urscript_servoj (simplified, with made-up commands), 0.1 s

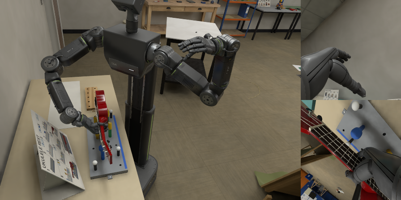R joints 68 24 -108 82 138 -55 71, 354 50 1040, -70 72 5, 2 9 -100, 1, tips 13 32 102, 19 51 104, 3 42 104, -10 45 100, -23 57 91. L joints 0 63 74 120 115 -75 19, 312 383 1544, 56 -64 -53, -67 4 -75, 81, tips 13 10 103, 18 -89 104, 3 -90 105, -11 -90 102, -24 -88 86. Torso joints 935. Base. Camera 1020 595 1844, -74 -34 -58, -47 88 9
right: servoj([1.1837, 0.4265, -1.8903, 1.4373, 2.4068, -0.9556, 1.2452])
right: rq_move(251)
right: set_thumb([0.013, 0.032, 0.102])
right: set_index([0.019, 0.051, 0.104])
right: set_middle([0.003, 0.042, 0.104])
right: set_ring([-0.010, 0.045, 0.100])
right: set_little([-0.023, 0.057, 0.091])
left: servoj([-0.0060, 1.0953, 1.2920, 2.0966, 2.0067, -1.3017, 0.3337])
left: rq_move(0)
left: set_thumb([0.013, 0.010, 0.103])
left: set_index([0.018, -0.089, 0.104])
left: set_middle([0.003, -0.090, 0.105])
left: set_ring([-0.011, -0.090, 0.102])
left: set_little([-0.024, -0.088, 0.086])
set_torso([0.935])
set_base([0.000, 0.000, 0.0000])

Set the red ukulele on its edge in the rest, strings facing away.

right: servoj([1.1738, 0.4182, -1.8908, 1.4162, 2.4043, -0.9603, 1.2388])
right: rq_move(255)
right: set_thumb([0.015, 0.054, 0.093])
right: set_index([0.018, 0.041, 0.101])
right: set_middle([0.003, 0.039, 0.102])
right: set_ring([-0.010, 0.043, 0.099])
right: set_little([-0.022, 0.053, 0.090])
